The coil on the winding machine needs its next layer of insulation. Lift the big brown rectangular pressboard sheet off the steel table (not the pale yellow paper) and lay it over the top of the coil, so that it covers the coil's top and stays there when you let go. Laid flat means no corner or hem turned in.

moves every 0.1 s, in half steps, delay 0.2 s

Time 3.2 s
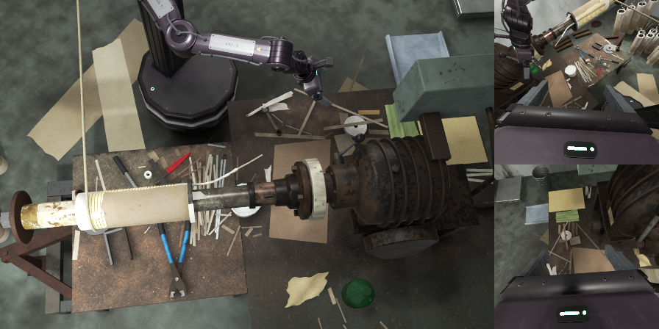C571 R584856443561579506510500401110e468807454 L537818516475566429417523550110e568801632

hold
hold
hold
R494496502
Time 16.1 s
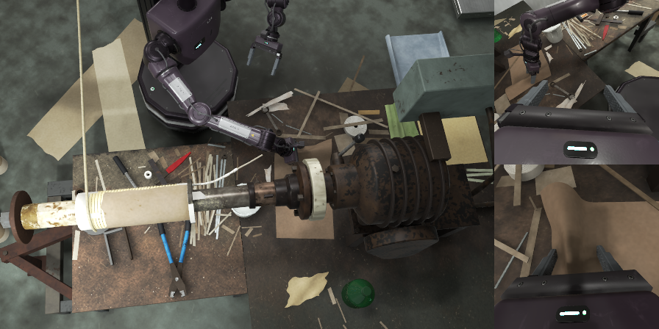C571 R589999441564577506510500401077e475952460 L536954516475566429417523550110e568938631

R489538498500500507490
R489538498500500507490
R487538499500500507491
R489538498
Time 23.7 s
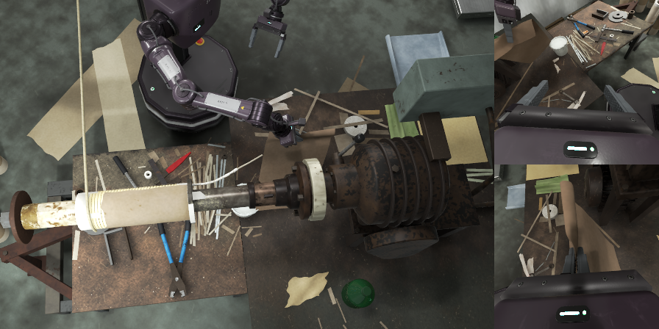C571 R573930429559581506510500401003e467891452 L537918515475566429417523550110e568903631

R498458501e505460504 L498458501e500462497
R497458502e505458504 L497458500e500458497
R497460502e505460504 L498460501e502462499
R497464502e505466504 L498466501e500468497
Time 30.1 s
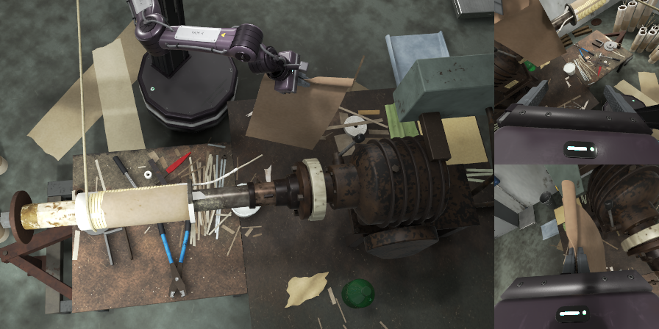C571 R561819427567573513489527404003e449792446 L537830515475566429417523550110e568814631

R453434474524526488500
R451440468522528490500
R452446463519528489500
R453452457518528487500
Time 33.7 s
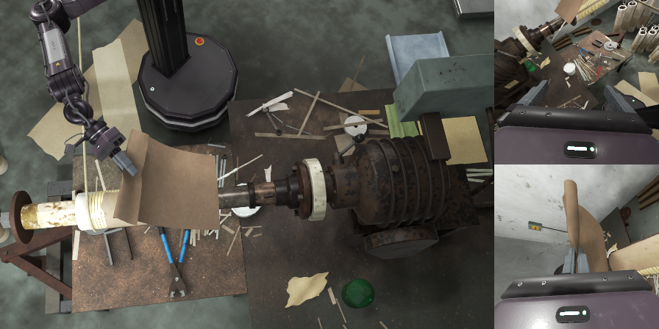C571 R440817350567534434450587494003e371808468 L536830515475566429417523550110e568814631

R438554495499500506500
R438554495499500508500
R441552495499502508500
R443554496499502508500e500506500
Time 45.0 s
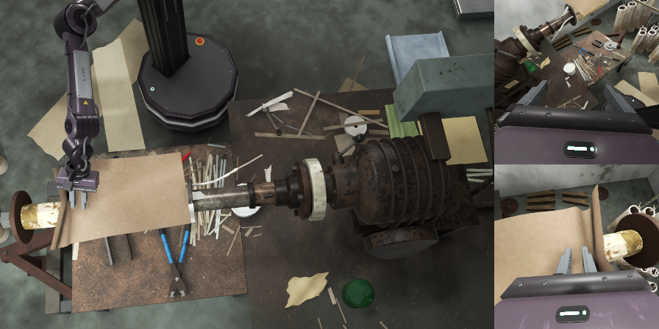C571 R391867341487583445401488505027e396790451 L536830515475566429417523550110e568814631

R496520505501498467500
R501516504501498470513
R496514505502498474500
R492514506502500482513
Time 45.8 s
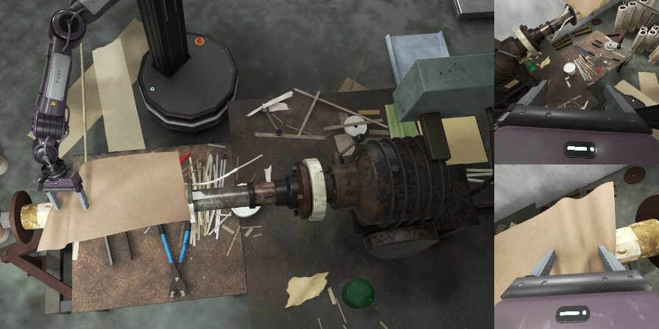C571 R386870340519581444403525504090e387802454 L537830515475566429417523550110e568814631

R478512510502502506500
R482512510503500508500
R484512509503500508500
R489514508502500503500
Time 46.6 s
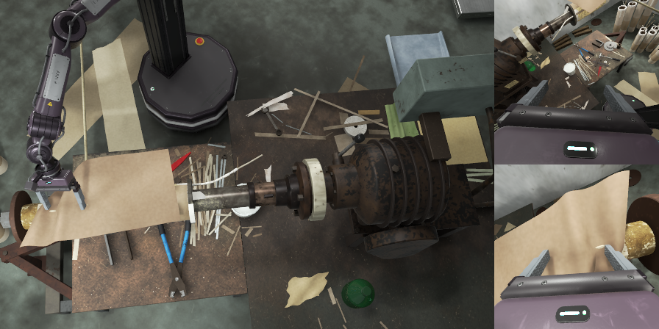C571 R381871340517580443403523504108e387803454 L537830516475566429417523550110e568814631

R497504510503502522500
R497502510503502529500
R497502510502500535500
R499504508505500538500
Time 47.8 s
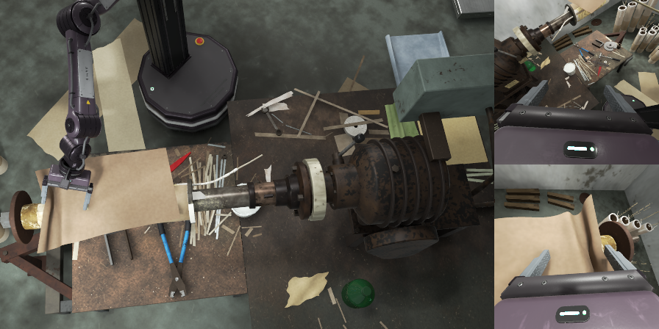C571 R382863341468577445406465506107e399788450 L537830516475565429417523550110e568814631

R495532506
hold
R496526505
R496512505
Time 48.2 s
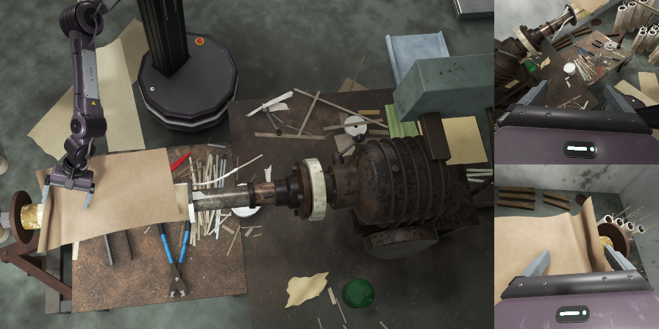C571 R382863341465576445408462506106e402787450 L537830516475565429417523550110e568814631

R496492508
R498466514505498507500
R501440529
R502424548
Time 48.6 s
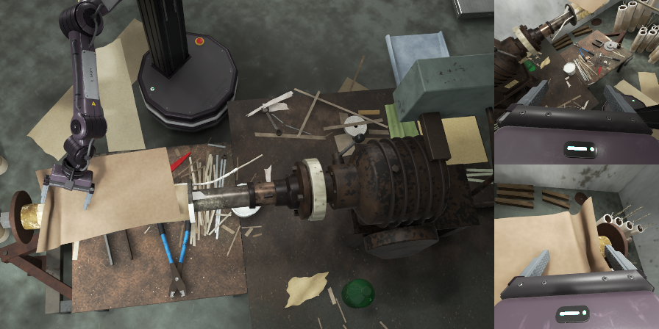C571 R382861341465577447408461505109e402786450 L537830515475566429417523550110e568814631

R502424562
R498434570
R499446562
R503460547 L500500500
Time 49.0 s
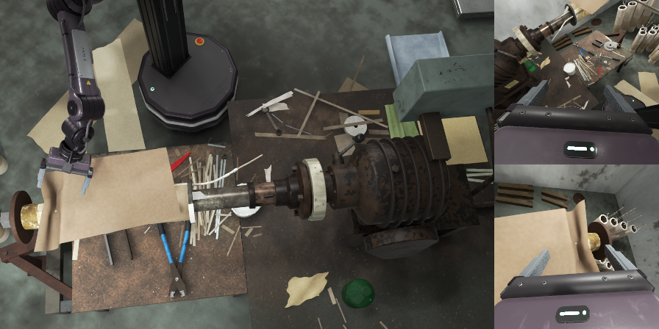C571 R383846351464576446409459504109e396775458 L536830516475566429417523550110e568814632

R505474531
R501484519
R499490513
hold
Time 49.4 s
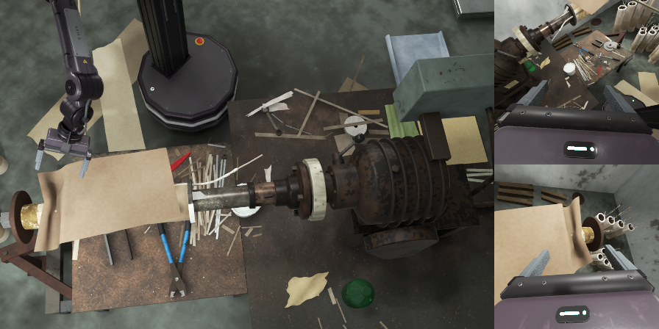C571 R384839359463576447409459504109e391767466 L536830515475566429417523550110e568814631

hold
R500498503
hold
hold
hold
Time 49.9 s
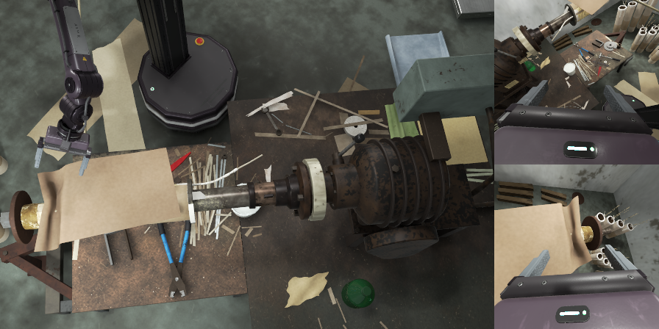C571 R383838360463576447409459504109e390766467 L536830515475566429417523550110e568814631

R501498502
hold
hold
hold
R514504500501498494500
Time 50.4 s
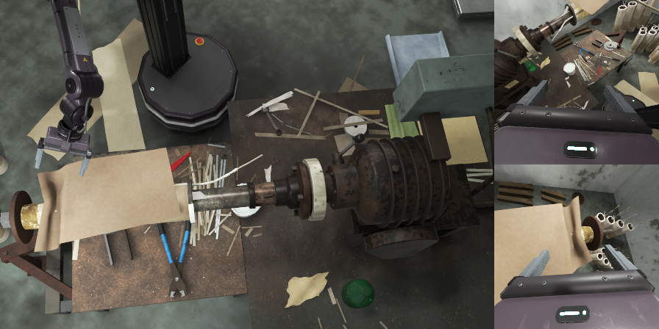C571 R384838360463576447409459504109e391767467 L537830515475566429417523550110e568814631

R533510494500494490500
R554518487501492484500
R573524483502488479500
R587530478504486475500
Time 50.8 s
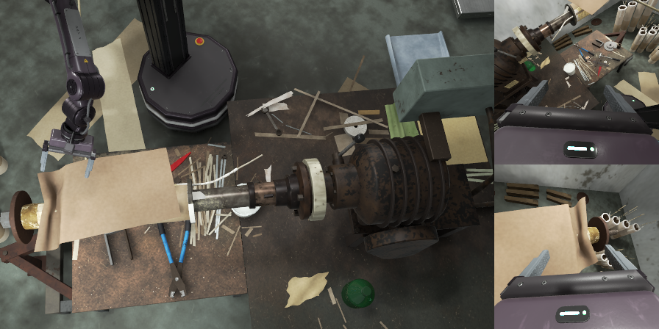C571 R389840358469578446407464501109e391768466 L536830515475566429417523550110e568814631

R593532476503484473500
R596532477504484471500
R594530478504486471500
R578536482503488476500
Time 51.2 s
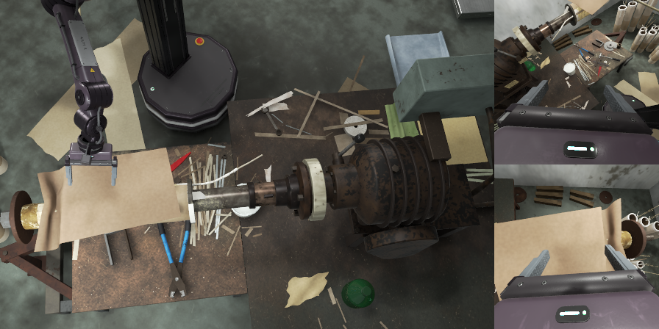C571 R408847352490584446402483490109e392774461 L537830515475566429417523550110e568814631

R558544489502490482500
R535546495499494488500
R514544500499496496500
R504540502
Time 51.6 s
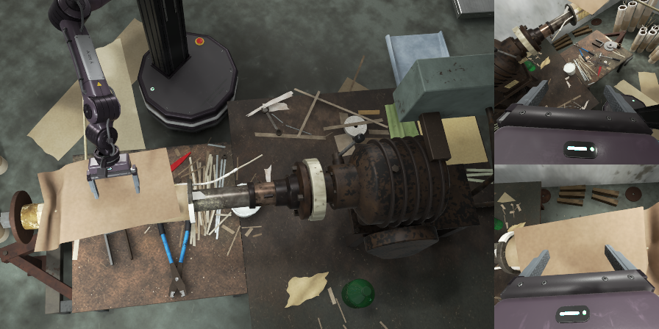C571 R424857348509585448402499482109e395781455 L537830515475566429417523550110e568814631

R499536506
R499528506
R498518504
R498508504
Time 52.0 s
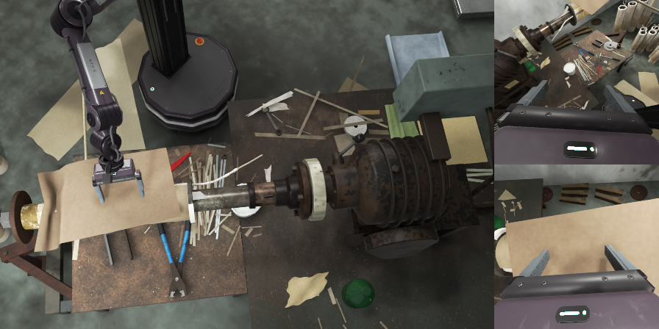C571 R425866347510585449402500481109e395786453 L536830515475566429417523550110e568814631

R499502506
hold
hold
hold
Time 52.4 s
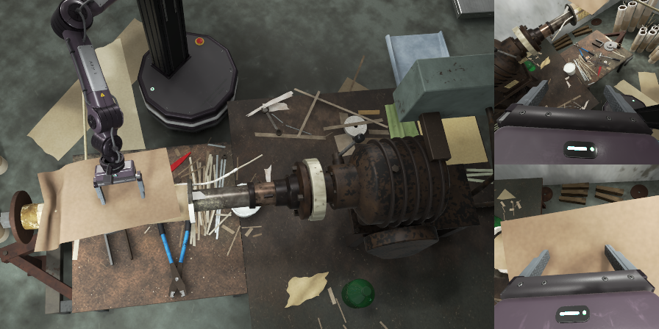C571 R425868347510585448402500481109e395787453 L537830515475566429417523550110e568814632

hold
R498496504
hold
R497496507
hold
R499496506
hold
R500498503
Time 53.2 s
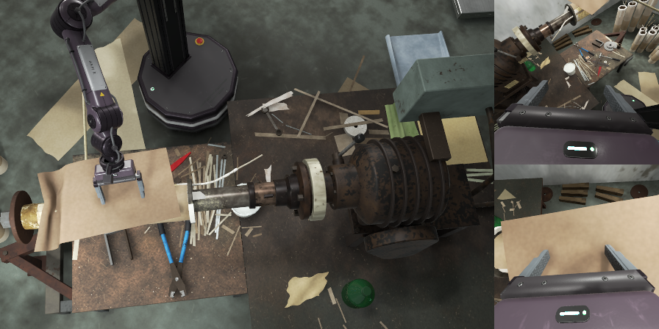C571 R425868348510585448402500481109e394787453 L536830515475566429417523550110e568814631

R498502504
R499502506
R499502506
hold
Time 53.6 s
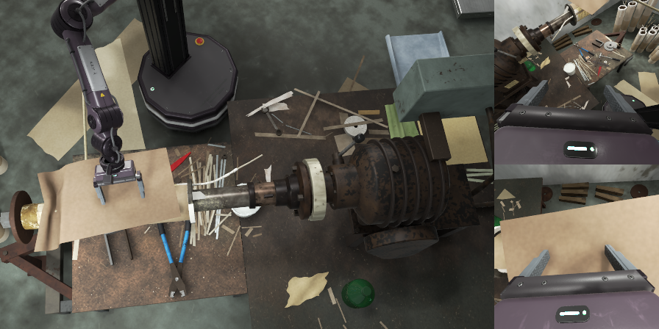C571 R425869348510585448402500481109e395787453 L537830515475566429417523550110e568814631

R498500504
R500500503
R501502504
R502504503499502498500
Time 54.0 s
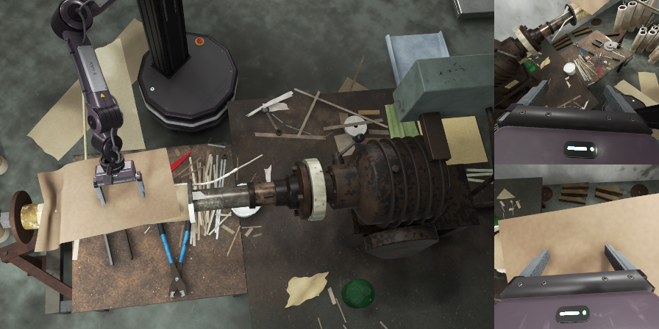C571 R425869347510585448402500481109e394788453 L536830515475566429417523550110e568814631

R506504498500506500500
R512506496500508500500
R517506493500508500500
R520506491500508497500
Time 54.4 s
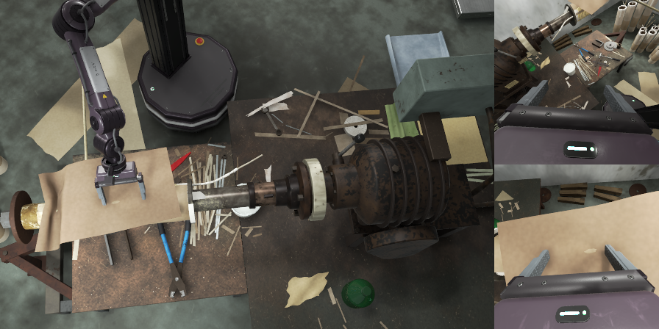C571 R426870347508585448401499484109e396788452 L536830516475566429417523550110e568814631

R519506489500510497500
R515508490502510499500
R513508494502506499500
R508508497500504497500
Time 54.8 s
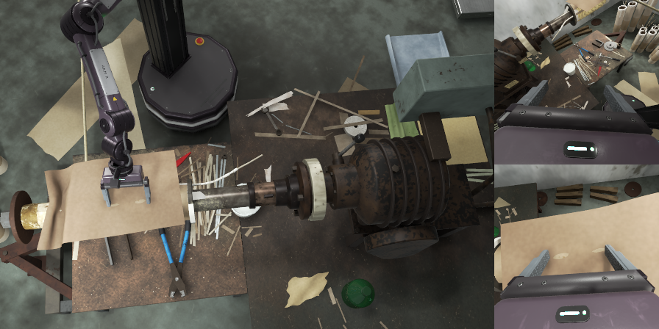C571 R429870344504585447400499491109e402787450 L537830516475566429417523550110e568814631

R507506500500504497500
R506506501
hold
hold
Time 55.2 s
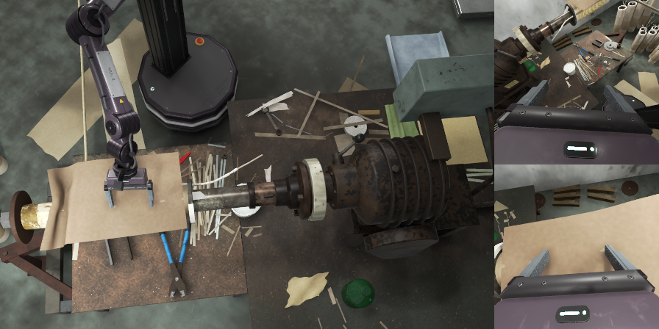C571 R431870343502584447400499495109e406787448 L536830515475566429417523550110e568814631

hold
hold
R500488503
R501476504
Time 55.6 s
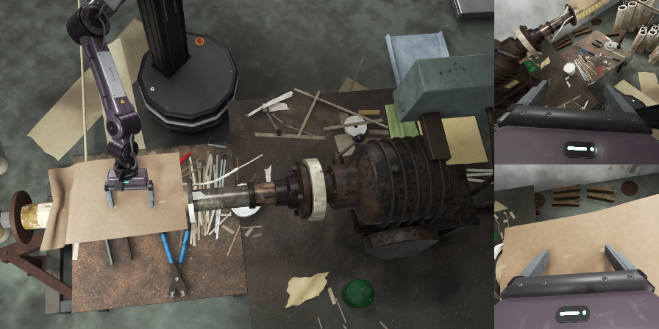C571 R431870343502584447400499495109e407787448 L537830515475566429417523550110e568814631

R501454509
R499436520
R501428536
R500430552
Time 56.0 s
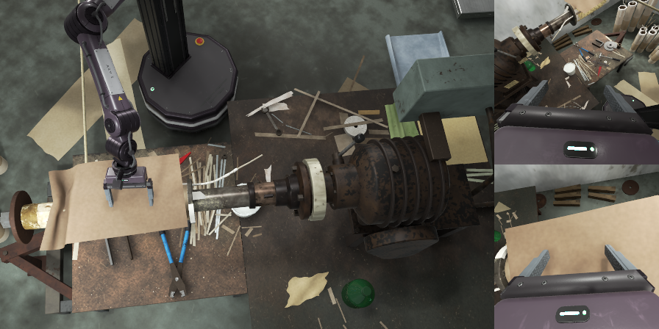C571 R432863343503585447400500495109e405785449 L537830515475566429417523550110e568814631

R501434560
R502440562
R502452555
R500464542
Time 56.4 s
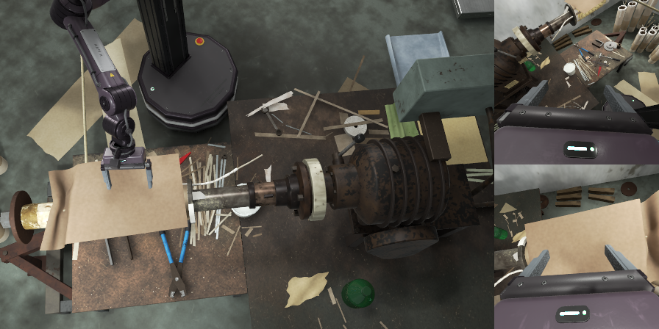C571 R433849354503585447400500494109e396779456 L536830515475566429417523550110e568814632

R500478527
R500488517
R500494510
hold
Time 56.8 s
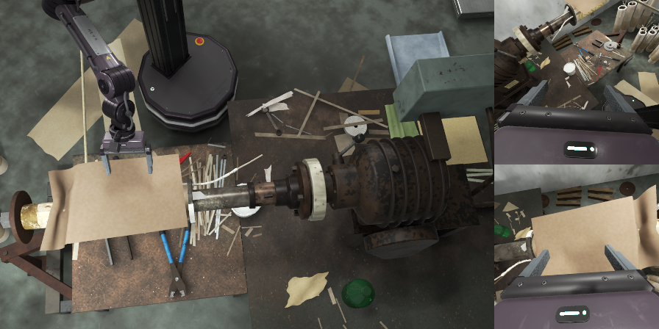C571 R433842361503585447400500495109e391776461 L537830515475566429417523550110e568814631

hold
hold
hold
hold
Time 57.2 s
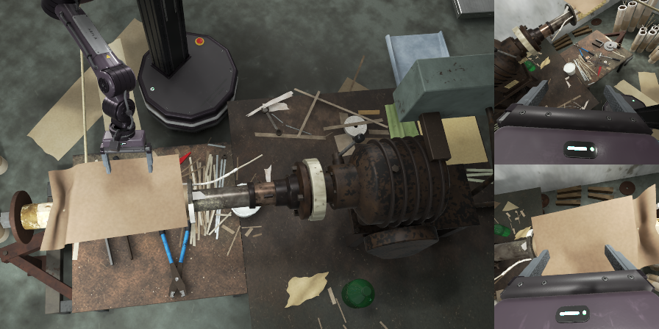C571 R433842362503585447400500495109e390775461 L537830515475566429417523550110e568814631

hold
hold
hold
hold
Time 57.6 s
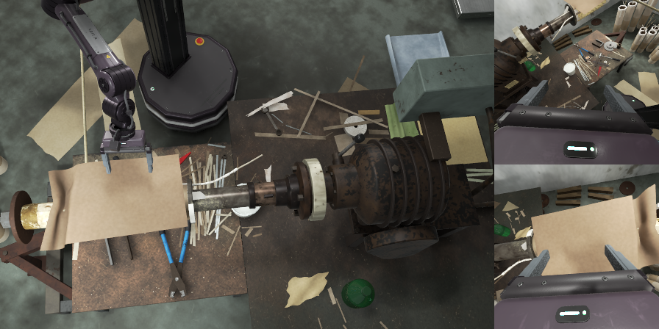C571 R433842362503585447400500495109e390775461 L537830515475566429417523550110e568814631

hold
hold
hold
hold
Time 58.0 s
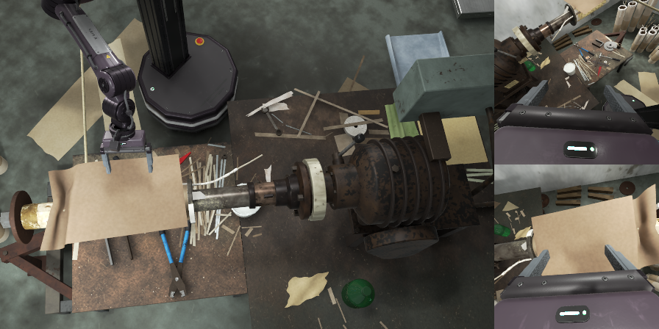C571 R433842362503585447400500495109e390775461 L537830515475566429417523550110e568814631

done
